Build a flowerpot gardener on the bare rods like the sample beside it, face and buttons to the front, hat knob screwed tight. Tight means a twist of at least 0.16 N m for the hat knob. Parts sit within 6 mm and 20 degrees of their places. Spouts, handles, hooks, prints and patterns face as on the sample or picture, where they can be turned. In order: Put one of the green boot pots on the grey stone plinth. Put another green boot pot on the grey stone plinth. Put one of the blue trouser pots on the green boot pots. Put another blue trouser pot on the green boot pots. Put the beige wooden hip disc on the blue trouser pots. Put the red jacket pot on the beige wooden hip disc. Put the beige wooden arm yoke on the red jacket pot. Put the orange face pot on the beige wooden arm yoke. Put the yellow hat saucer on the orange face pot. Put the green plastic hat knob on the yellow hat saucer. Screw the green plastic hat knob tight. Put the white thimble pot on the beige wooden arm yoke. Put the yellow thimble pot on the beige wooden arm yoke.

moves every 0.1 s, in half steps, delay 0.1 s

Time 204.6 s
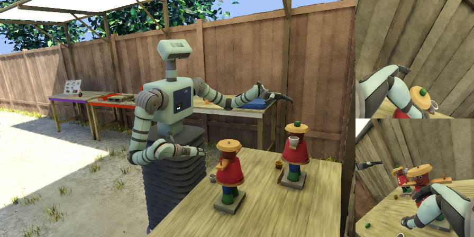C517 R521623513542547577588500452047t513509605i518570605m504570605e437635538 L637583563476526407403500525081t513528593i518395596m503394594e589605666

R555532581476478511500e516504491 Li500497497
R556534583476476511500e527506493 Li500497497
R555532581474476509500e538508497 Li500497497
R556532583473478507500e539508489 Li500497497
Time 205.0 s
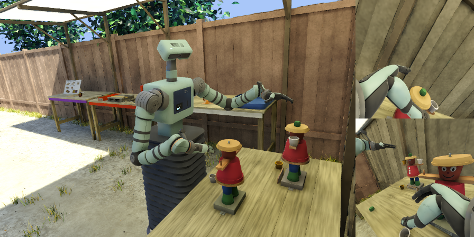C517 R531630528527562574594500466047t513509605i518570605m504570605e441636537 L637582564476526407403500525081t513528593i518395596m503394594e589605666

R557532584475478506500e538504474 Li500497497
R556534583475476506500e547504480 Li500497497
R556534583474476505500e557504480 Li500497497
R555534584472478503500e562502476 Li501497497
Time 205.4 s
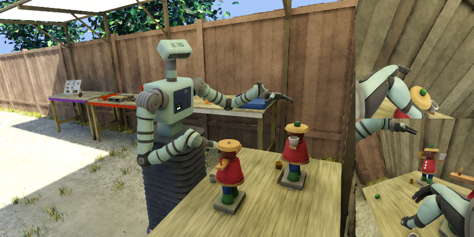C517 R543639546511576564599500483047t513509605i518570605m504570605e450638534 L637583564476526407403500525081t513528593i517394595m503394594e589605666

R555534584473478500500e568498464 Li501498497
R555532584473476500500e580492463 Li500498497
R555534584473476500500e589486469 Li500498497
R556534586474478499500e597478470 Li500497497
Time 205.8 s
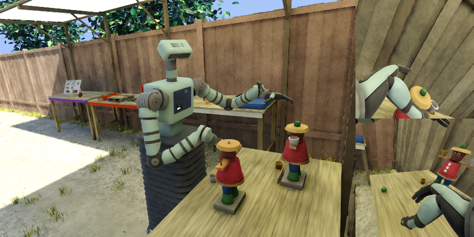C517 R555647564499588547600500501047t513509605i518570605m504570605e466637528 L637583564476526407403500525081t513528593i518395596m503394594e589605666

R556534586475478496500e606468471 Li500497497
R555536584474476495500e603470498 Li500497497
R553536582474476495500e592476534 Li500497497
R552534584475478493500e582476554 Li500497497
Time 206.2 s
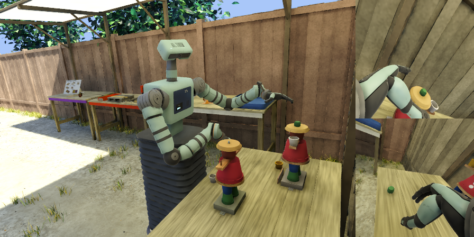C517 R567656583494596528598500518047t513509605i518570605m504570605e488632525 L637583564476526407403500525081t513528593i517395596m503394594e589605666

R552532584477478492500e587462547 Li501497497
R548530579477478492500e597446533 Li501497497
R540526565481482491500e587440527 Li500497497
R533520548487486492500e569446529 Li500497497
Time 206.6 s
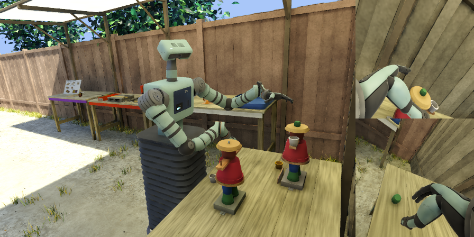C517 R579664600496600509594501535047t513509605i518570605m504570605e507623535 L637583564476526407403500525081t513528593i518394596m503394594e589605666

R522512533491492494500e546460525 Li500497497
R513506520495496496500e528476521 Li500497497
R504500509 Li500498497
R498496501499498498500 Li500498497
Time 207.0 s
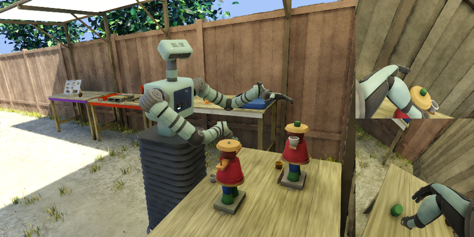C517 R584668608500600500591500542047t513509605i518570605m504570605e518615540 L637583564476526407403500525081t513528593i518394595m503394594e589605666

R497496500 Li500497497
Li500497497
Li501497497
Li501497497
Li500497497
Li500497497
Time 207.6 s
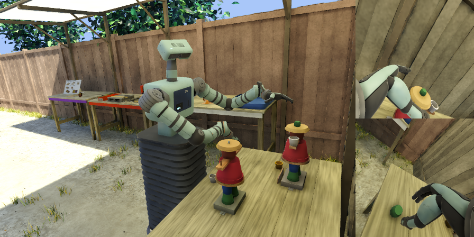C517 R585668609500600500591500542047t513509605i518570605m504570605e518615540 L637583564476526407403500525081t513528593i518394595m503394594e589605666

Li500497497
Li500497497
Li500498497
Li500498497
Li500498497
Li500497497
Li501497497
Li501497497
Li501497497
Li500497497
Li500497497
Li500497497
Li500497497
Li500497497
Li500497497
Li500497497
Li500498497
Li500498497
R497506502e507494502 Li500498497
R495520506e512486503 Li500497497
R493534508e516484508
R492544509e510488517 Li501497497
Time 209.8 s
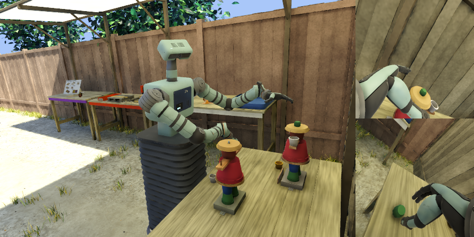C517 R584673610500600500591500543047t513509605i518570605m504570605e520612541 L637583564476526407403500525081t513528593i517395596m503394594e589605666

R493542508e503498520 Li501497497
R496530505 Li500497497
R497516502 Li500497497
Li500497497
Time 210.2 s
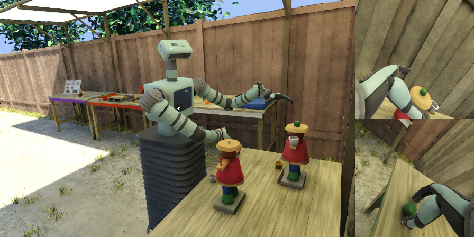C517 R584681611500600499591500542047t513509605i518570605m504570605e520612544 L637583564476526407403500525081t513528593i518394596m503394594e589605666

Li500497497
Li500497497
Li500497497
Li500497497
Li501498497
R496496498 Li501498497
Li500498497
Li500497497
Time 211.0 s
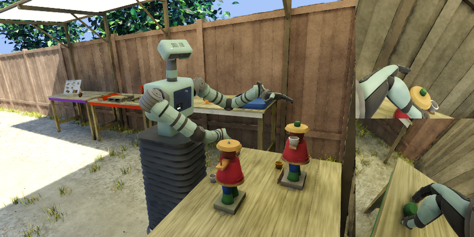C517 R583681611500600500591500543047t513509605i518570605m504570605e520613544 L637583564476526407403500525081t513528593i518395596m503394594e589605666

Li500497497
Li500497497
Li500497497
Li500497497
Li500497497
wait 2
Li501497497
Li501497497
Li500497497
Li500498497
Li500498497
Li500497497
Li500497497
Li500497497
Li500497497
Li501497497
Li501497497
Li500497497
Li500498497
Li500498497
Li500498497
Li500497497
Li500497497
Li500497497
Li500497497
Li501497497
Li501497497
R497496500 Li500497497
R497488500 Li500497497
R499476496 Li500497497
R498460491 Li500497497
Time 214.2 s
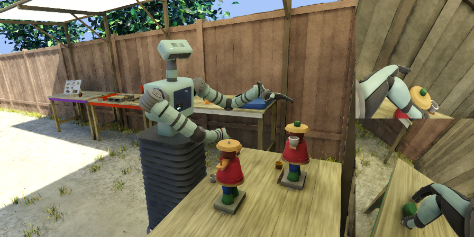C517 R583679611500600500591500542047t513509605i518570605m504570605e520612543 L637583564476526407403500525081t513528593i518394596m503394594e589605666

R495446486e515478464 Li500497497
R469450475500494500500e515474439 Li500497497
R439462465500488500500e497488422 Li500498497
R421478461501486502500e472512421 Li501498497
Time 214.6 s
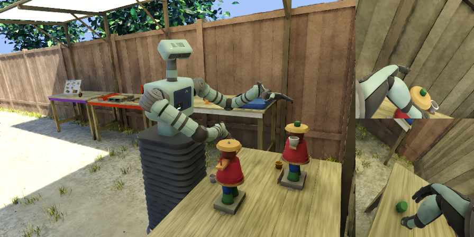C517 R579670607501600500589500545047t513509605i518570605m504570605e522609535 L637583564476526407403500525081t513528593i517394595m503394594e589605666

R414492461501484502500 Li501498497
R421498467498486501500 Li500497497
R435498473498488501500 Li500497497
R454500482501492502500 Li500497497
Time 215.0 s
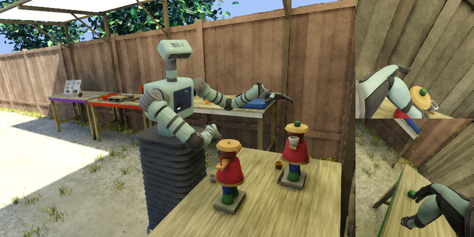C517 R563668599501600500584500554047t513509605i518570605m504570605e515612519 L637583564476526407403500525081t513528593i518395596m503394594e589605666

R469500488501494502500 Li500497497
R482498493 Li500497497
Li500497497
Li500497497
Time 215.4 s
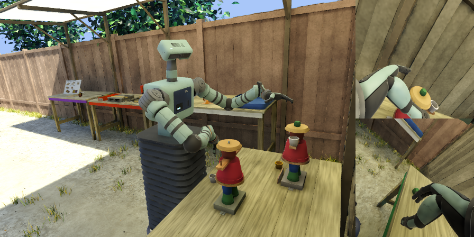C517 R557668597500600500582500557047t513509605i518570605m504570605e512613514 L637583564476526407403500525081t513528593i517395596m503394594e589605666

R497498500 Li500497497
Li501497497
Li501497497
Li500497497
Li500498497
Li500498497
Li500498497
Li500497497
Li500497497
Li500497497
Li501497497
Li501497497
Li500497497
Li500497497
Li500497497
Li500497497
Li500497497
Li500497497
Li500497497
Li500498497
Li501498497
Li501498497
Li500497497
Li500497497
Li500497497
Li500497497
Li500497497
Li500497497
R500496500 Li500497497
R508496504500502500500 Li501497497
R520498510500504500500 Li501497497
R537498517500506500500 Li500497497
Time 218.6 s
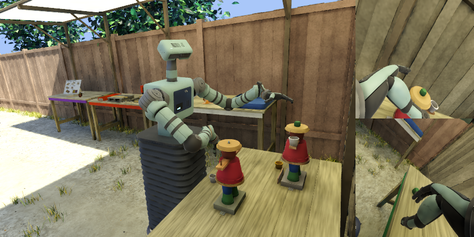C517 R559668597500600500583500556047t513509605i518570605m504570605e513612516 L637583564476526407403500525081t513528593i518394596m503394594e589605666

R552498524499510498500 Li500498497
R567496530499514498500 Li500498497
R575496534500514500500e536484565 Li500498497
R570496530500512500500e534482562 Li500497497
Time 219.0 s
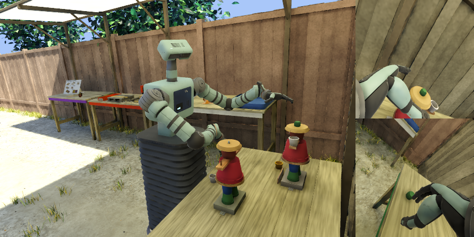C517 R572668603499600500587501549047t513509605i518570605m504570605e520611528 L637583564476526407403500525081t513528593i518395596m503394594e589605666

R558496524500512497500e525484554 Li500497497
R539496519500508497500e520484540 Li500497497
R523496511500504497500e516484525 Li500497497
R509496506 Li501497497
